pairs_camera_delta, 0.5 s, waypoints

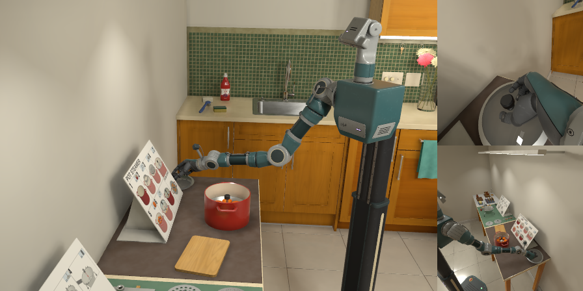R -212 142 2118, -79 61 1, -24 -33 91, 32, tips 15 14 125, 15 79 126, 6 44 74, -10 40 66, -21 39 59. Base. Camera 912, 2 -94 -34

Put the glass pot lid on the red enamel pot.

position x=-1 y=+0 z=+0 grip=-7 thumb thumb_x=+0 thumb_y=+6 thumb_z=+0 index index_x=+0 index_y=-5 index_z=+0 middle middle_x=+0 middle_y=+0 middle_z=+0 ring ring_x=+0 ring_y=+0 ring_z=+0 little little_x=-1 little_y=+0 little_z=+0 | base forward=+0 left=+0 turn_left=+0.0
